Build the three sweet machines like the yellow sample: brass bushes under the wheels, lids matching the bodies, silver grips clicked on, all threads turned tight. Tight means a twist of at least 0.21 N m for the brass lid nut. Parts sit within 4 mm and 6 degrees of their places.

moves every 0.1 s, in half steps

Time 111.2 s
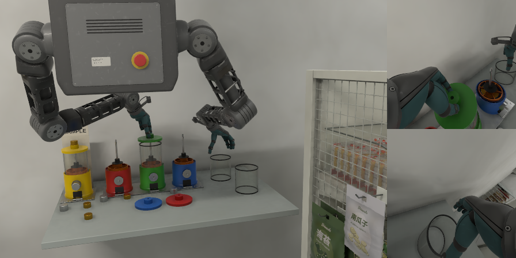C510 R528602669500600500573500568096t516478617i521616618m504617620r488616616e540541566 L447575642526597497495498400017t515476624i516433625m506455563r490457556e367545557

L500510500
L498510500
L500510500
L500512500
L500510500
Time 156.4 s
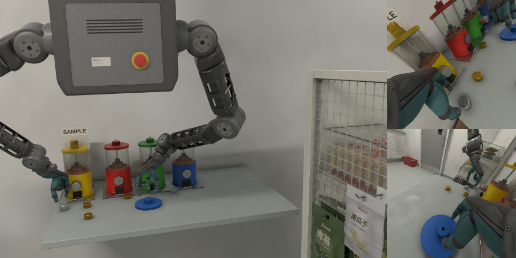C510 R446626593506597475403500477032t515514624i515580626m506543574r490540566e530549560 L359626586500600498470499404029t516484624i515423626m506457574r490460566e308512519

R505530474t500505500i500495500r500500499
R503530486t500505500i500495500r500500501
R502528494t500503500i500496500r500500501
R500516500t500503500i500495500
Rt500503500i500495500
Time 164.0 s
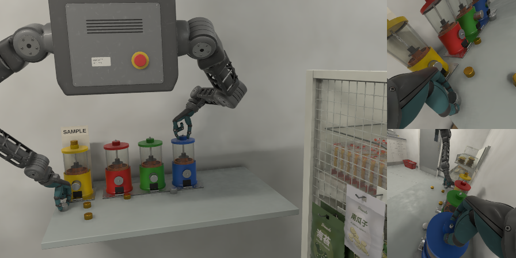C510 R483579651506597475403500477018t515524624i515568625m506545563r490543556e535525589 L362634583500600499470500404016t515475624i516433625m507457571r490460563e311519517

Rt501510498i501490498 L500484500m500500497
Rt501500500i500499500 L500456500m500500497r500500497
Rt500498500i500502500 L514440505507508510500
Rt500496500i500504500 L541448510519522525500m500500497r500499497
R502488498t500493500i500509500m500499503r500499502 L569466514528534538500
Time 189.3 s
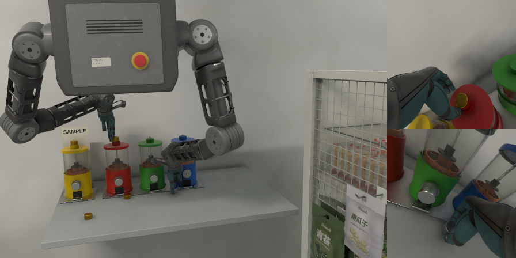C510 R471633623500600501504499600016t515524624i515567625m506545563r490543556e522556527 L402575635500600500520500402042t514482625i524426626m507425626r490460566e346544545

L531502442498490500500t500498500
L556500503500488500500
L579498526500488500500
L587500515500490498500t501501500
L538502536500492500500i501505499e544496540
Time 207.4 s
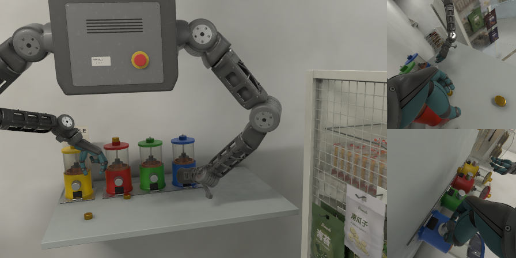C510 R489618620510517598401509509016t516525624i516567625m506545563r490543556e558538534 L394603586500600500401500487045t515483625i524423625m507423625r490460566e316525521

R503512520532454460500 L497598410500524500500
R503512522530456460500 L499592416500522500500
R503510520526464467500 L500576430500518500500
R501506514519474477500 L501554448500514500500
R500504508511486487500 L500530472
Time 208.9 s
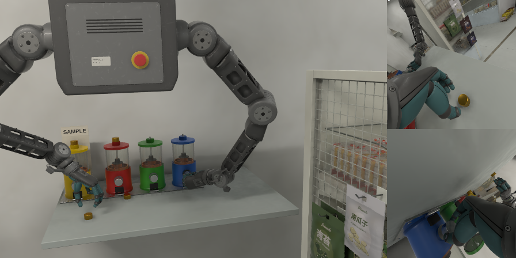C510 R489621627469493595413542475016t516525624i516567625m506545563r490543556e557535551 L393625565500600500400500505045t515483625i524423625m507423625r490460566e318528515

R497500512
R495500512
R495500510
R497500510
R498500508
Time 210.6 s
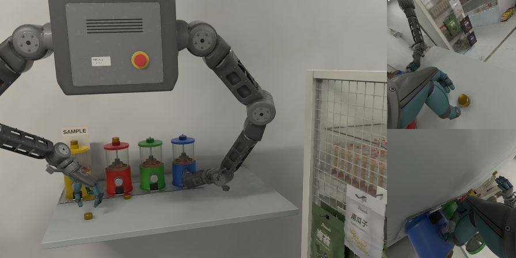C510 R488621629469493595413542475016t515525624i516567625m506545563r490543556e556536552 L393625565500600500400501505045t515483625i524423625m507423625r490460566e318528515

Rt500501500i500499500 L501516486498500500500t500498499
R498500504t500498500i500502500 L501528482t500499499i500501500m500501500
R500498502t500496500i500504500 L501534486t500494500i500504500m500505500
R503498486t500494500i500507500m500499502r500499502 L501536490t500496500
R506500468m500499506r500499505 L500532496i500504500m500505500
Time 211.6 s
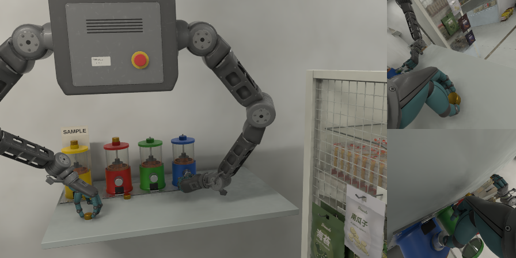C510 R484623622469493595413542475026t515518624i516576626m506543573r490541565e555538549 L394634562501600499400501505030t515478624i524432625m507433626r490460566e322532514

Li500504500m500499500
Li500504500
Lt500498500i500499500m500501500
Lt500491498i500502499m500504498r500500499
Lt500490498i499503499m500505498r500500497
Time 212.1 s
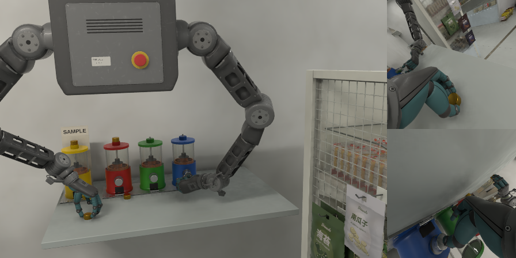C510 R483623622469493595413542475026t515518624i516576626m506544574r490540566e555538549 L393634562501600499400501505028t515477624i524434625m507434625r490460566e321532514

hold
Lt501491499i499505499m499504499r500500497
Lt501489498i499506499m499505499r500500497
Lt501488497i499506498
Lt501486497i499508498m500507498r500500497
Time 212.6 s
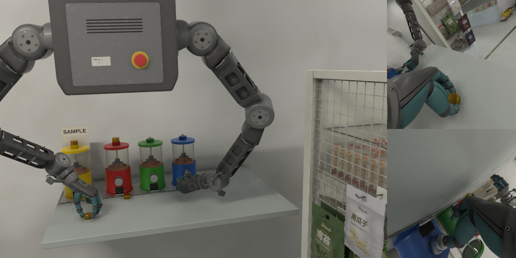C510 R483623622469493595413542475026t515518624i516576626m506544574r490540566e555538549 L393634562501600499400501505026t515475624i523435625m506435625r490460561e321532514

Lt501485497
Li499509498m500507498r500499497
R498500506 Lt501484496
R497500510 Lr500499498
R497500512 Lm500507497r500499498
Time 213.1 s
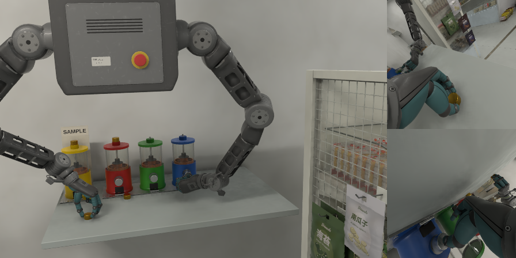C510 R483623623469493595413542475026t515518624i516576626m506544574r490540566e554538549 L394634562501600499400501505025t515475624i523435625m506435625r490459557e321532514

R497500514 Lt501483495m500508497
R495498518 Li499509497r499499499
R495498522 Lt502482495
R495496526t503501501 Lr500499500
R492494530 Lt502481495
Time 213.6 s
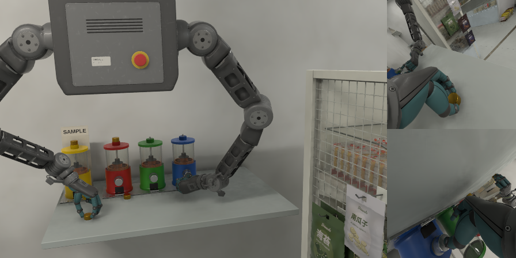C510 R483624623470493595413543475027t512517624i516576626m506544574r490540566e553539550 L394634561501600499400501505025t515475624i524436625m506435625r489457556e321532514

R492492536502498502500t505502501 Li499509497m500508497
R492492540t506503501 Li499510497
R490490543t507503501 Lt502480495m500509497
R489490547t509503501
R487488551t511504501
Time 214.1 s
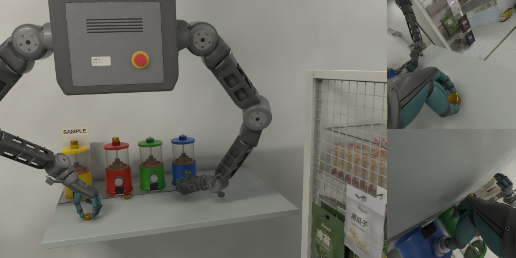C510 R483625624470493595413543476028t509516624i516576626m506544574r490540566e552540550 L394635560501600499400501505025t515475624i524436625m507436625r490457556e321532514

R497496512502500500500t512505501
Rt514505501 L495498514
Rt513505500
Rt510505499
R497498516
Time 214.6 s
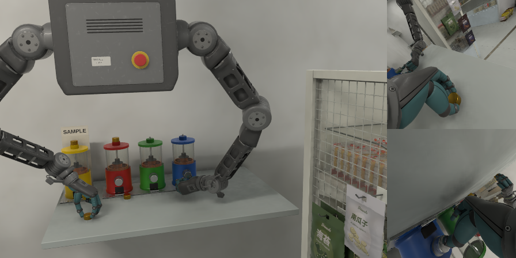C510 R482625624471491595413543478027t515518625i516576626m506544574r490540566e552540549 L394634561501600499400501505024t515475624i525436625m507436625r490457556e321532514

hold
hold
R502496496 L500480504
R508490468 L500452506
R515482445491506510500t501501500 L511426523500490500500
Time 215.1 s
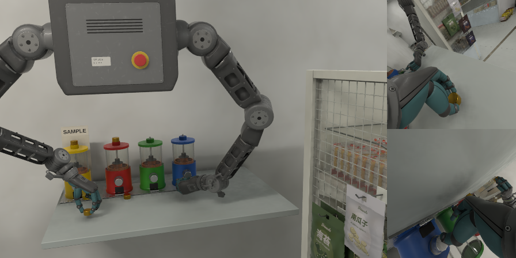C510 R483624622471491595413543477023t523521624i516576626m506544574r490540566e554539548 L393630562500600499400500505025t515475624i525436625m507436625r490457556e320530514

R524474433485520521500t493498500 L532416544500478500500
R523468451478534533500t492497500 L550414571500466500500
R519466479476544539500 L557418591500458500500t503480494m499509496
R514466499472548545500 L561422597500456500500
R516466503472548545500 L563424598500454498500
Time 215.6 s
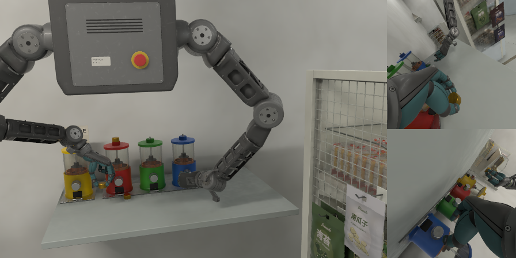C510 R489616612504509600401510503025t516519624i516576626m506544574r490540566e560536536 L406608582500600499404500473024t516475624i525436625m506436625r490457556e321531518

R516466505472548545500 L565424596500454498500
R516466505472548545500 L563424596500454500500
R516464507472548545500e500498456 L563424598500454500500
R518464507472548545500 L563424598500454500500
R518464505472548545500 L563424598500454500500
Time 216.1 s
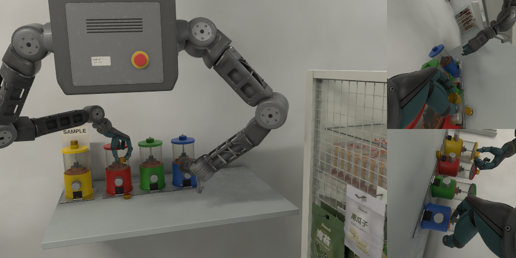C510 R495610613532537587411481541026t516519624i516576626m506544574r490540566e561535526 L421591603501600499419500441024t516475624i525436625m506436625r490457556e337543528

R518464507472548545500 L563424598500454500500
R520464509472548543500 L563424598500454500500
R522466509472550543500 L563424596500454500500
R524466509472550545500 L565434596500454500500
R524466509472548545500 L565450596500454500500e581478597
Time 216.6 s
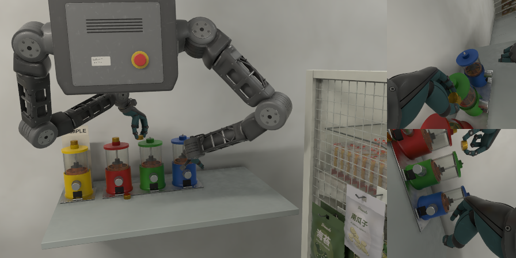C510 R501601614541574554452467582026t516519624i516576626m506544574r490540566e561534519 L439571630501600498453499412024t516475624i525436625m506436625r490457556e362549547

R524466509472548545500e506496500 L558476583502462500500e551464593
R523466511472548545500 L538498566502472500500e532468566
R526466509470548544500 L522512539502484500500
R528468508470548544500 L511510515
R526470507472548543500 L504504502500498500500
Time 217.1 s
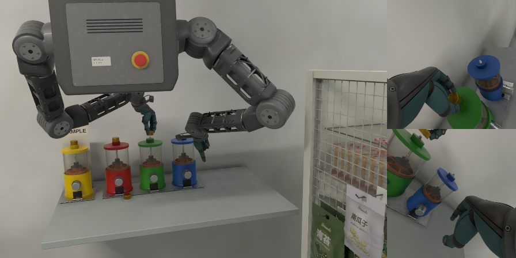C510 R507594615522596518501481598026t516519624i516576626m506544574r490540566e562533519 L447571642501600499469500405024t516475624i525435625m506436625r490457556e372543561

R526472507472546543500 Lt501481495i497511497
R524476505476538537500
R518482505482530527500
R508490502489518515500
hold
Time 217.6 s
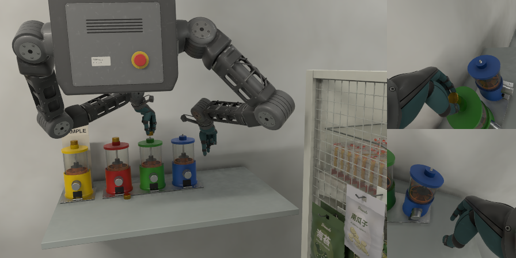C510 R510589615499600499529501596026t516519624i516576626m506544574r490540566e561534520 L447571642501600499469499405025t516475624i523435625m506436625r490457556e372543561

hold
R502502500500500500500
hold
R500500500
hold
L498502500500500498500
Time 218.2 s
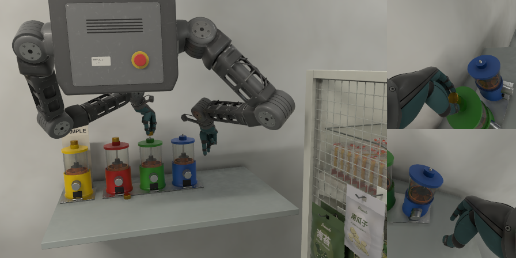C510 R510589615499600499529501596026t516519624i516576626m506544574r490540566e561534520 L447571642501600499469499405025t516475624i523435625m506436625r490457556e372543561

L496504502
L496508502500500498500
L500510500
L502512500t500481494m500508497
L500510500
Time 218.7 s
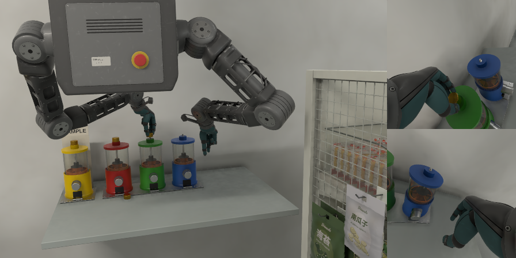C510 R510589615499600499529501596026t516519624i516576626m506544574r490540566e561534520 L446573642502600499469500405025t516475624i523435625m506436625r490457556e371544560

L500510500
L500510500
hold
L498498500
hold
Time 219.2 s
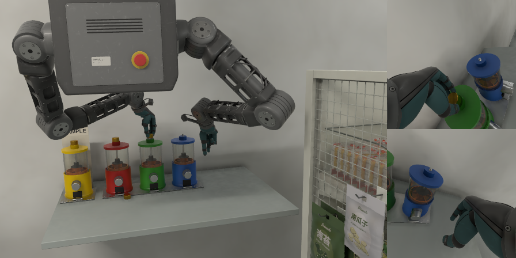C510 R510589615499600499529501596026t516519624i516576626m506544574r490540566e561534520 L447574642502600499469500405025t515475624i523436625m506436625r490457556e371544559

hold
hold
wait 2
L500500498502536502500
L502500496502572504500
L500500498502596504500
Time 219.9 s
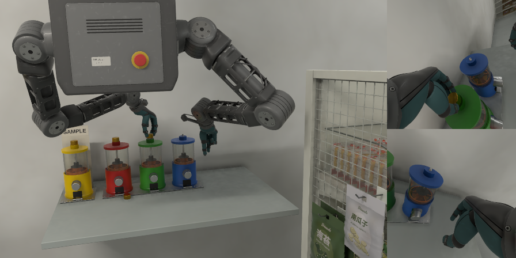C510 R510589615499600499529501596026t516519624i516576626m506544574r490540566e561534520 L447574642500600500442500419024t515475624i523435626m506436625r490457556e367542561

L500502498500602500500t500486497i499509497m500506498
L500500498498594498500t500495499i500503499m500502499
L498500500498578498500t500501500i500499500m500499500
L500500500500550500500t500503500i500497500m500497500
L498500502500526500500t500505500i499495500m500495500
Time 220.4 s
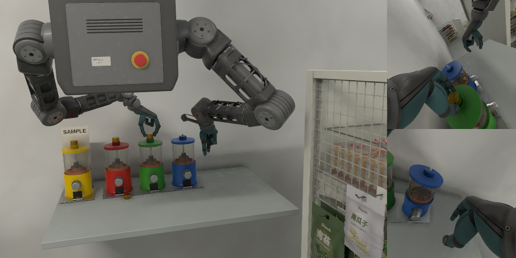C510 R510589615499600499529501596026t516519624i516576626m506544574r490540566e561534520 L447574642500600500405500470030t515477624i523433626m506433625r490457556e363533571

L493502518t500507500i500491500m500491500r500502504
L484500535t500504500i500493500m500493500r500501505
L464502532t500501500i500497500r500501505
L453504511r500501506
L483506479500496500500
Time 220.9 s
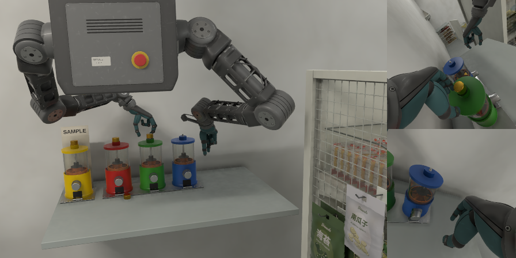C510 R510589615499600499529501596026t516519624i516576626m506544574r490540566e561534520 L439575647500600500404500472041t515481624i523425626m506426625r490459563e362531572

L525502451500492500500r500501504
L536502424500490500500i501501499
L523502415498490500500i502505499
L538502466498488500500i502504500m501503500
L569502526498488500500i501501500m501507499
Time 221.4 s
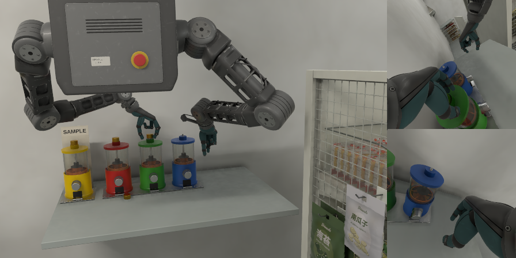C510 R510590614499600499529501596026t516519624i516576626m506544574r490540566e561534520 L448575635501600499407500462041t515481624i524426625m506425625r490460566e359536566

L547498553500488500500
L491498548500488500500i499499500m500501500
L463502552500488500500t498498500
L473500561502488500500m500499500
L454494532502490500500t492495500
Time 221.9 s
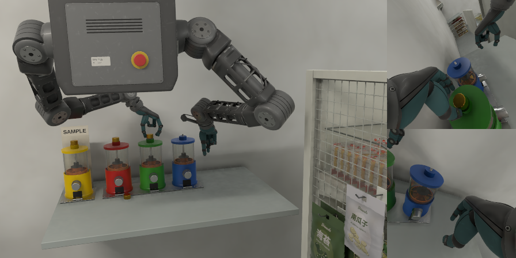C510 R510589615499600499529501596026t516519624i516576626m506544574r490540566e561534520 L448575648501600499412500453044t516484624i523426625m506426625r490460566e367533571

L425496484502490500500t495492500
L452504453500488500500t499498500
L519502447500488500500t501500500
L554500435500490500500t502501500i501502500
L544502422498490500500i502506499
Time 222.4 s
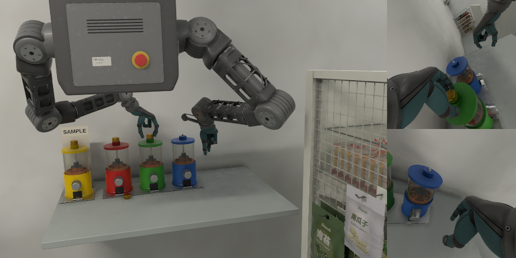C510 R511589615499600499529501596026t516519624i516576626m506544574r490540566e561534520 L446575637500600500417501445044t514480624i523424626m506420626r490460566e360538564

L545504476498490500500i501504500
L560502543498488500500m500507499
L535496564500488500500
L480498543500488500500i500499500m500501500
L454502542502488500500
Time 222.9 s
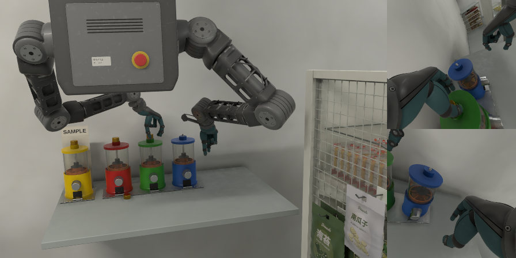C510 R510590614499600499529501596026t516519624i516576626m506544574r490540566e561534520 L450575642500600498423499436042t521483625i524426626m506426625r490460566e367538567

L459500554502490500500t493499500
L449496521502490500500t492495499
L430498468500490500500t495492499
L465504442500488500500t500498500
L531502454500488500500t502500500
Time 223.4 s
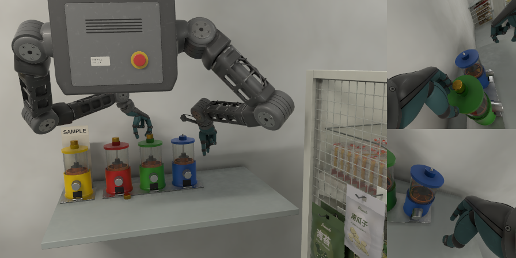C510 R509590615499600499529501596026t516519624i516576626m506544574r490540566e561534520 L439575642500600500430500428041t513480624i522423626m506426625r490460566e359539562

L567498450500490500500
L564500435498490500500i502506499
L551504487498490500500
L551502553500490500500i500501500m500508498
L516496569502490500500
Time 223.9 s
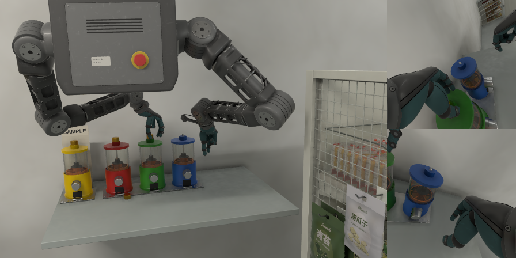C510 R510589615499600499529501596026t516519624i516576626m506544574r490540566e561534520 L454575642500600500437500422039t515480624i524426625m506426625r490460566e369541563

L470498538500488500500m500501500
L446504531500488500500m500499500
L450500543502488500500t493499500
L444496507502488500500t492495499m500499500
L439496453502488500500t495491499
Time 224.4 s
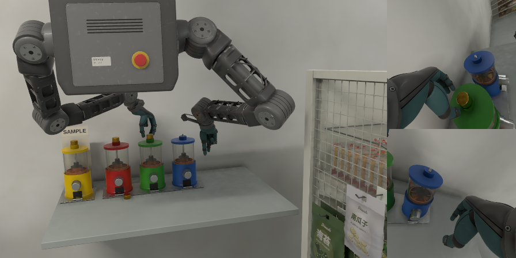C510 R510589616499600500529501596026t516519624i516576626m506544574r490540566e561534520 L442575646501600500446500416041t514482624i524426625m506425625r490460566e367540563

L481504437500490500500t499497500e466520460
L540502462500490500500t501500500
L576498466498490500500t502501500
L577500450498490500500
L554504499498490500500i501505499
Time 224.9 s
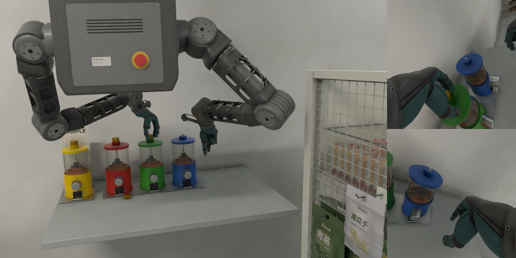C510 R510589615499600499529501596026t516519624i516576626m506544574r490540566e561534520 L450575634500600500454500411043t515481624i524425625m506420626r490460566e368545558

L537502564500490500500i500501500m500508499
L498496570500488500500
L460498528500488500500m500501500
L441504517500488500500t498499500
L444502533502488500500t493499500
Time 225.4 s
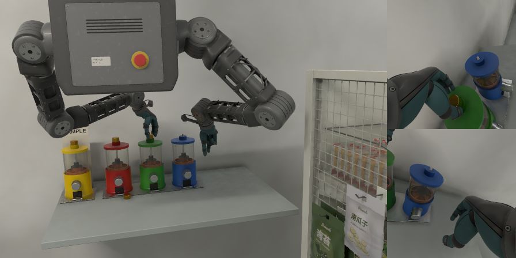C510 R510590614499600499529501596026t516519624i516576626m506544574r490540566e561534520 L446576645501600499464499407046t519487625i524426626m506426625r490460566e372543561

L465496514502488500500t493495500
L479498473500490500500t496491500
L492502462t500496500
L497502482500498500500t501500500
L500498500t502501500
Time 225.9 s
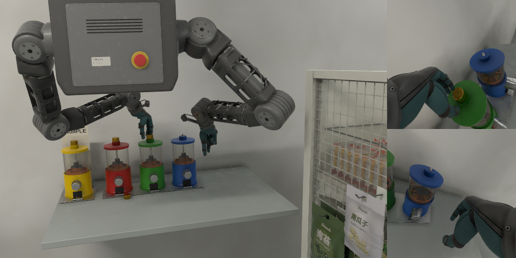C510 R510589615499600499529501596026t516519624i516576626m506544574r490540566e561534520 L442576643501600500469500405039t514480625i524426626m506426625r490460566e369545558

hold
hold
hold
L483500481
L472500462
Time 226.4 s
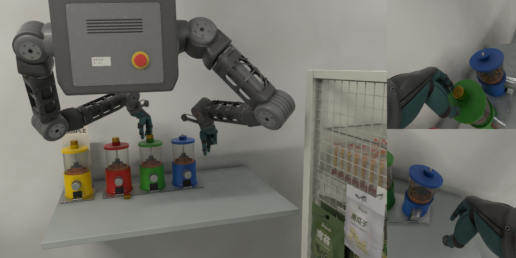C510 R510589615499600499529501596026t516519624i516576626m506544574r490540566e561534520 L440575641501600500469500405039t515480625i524426626m506426625r490460566e368545557

L502502472e491504487
L550500493e531498514
L581500482e547502513
L582500464
L554502507i501505499
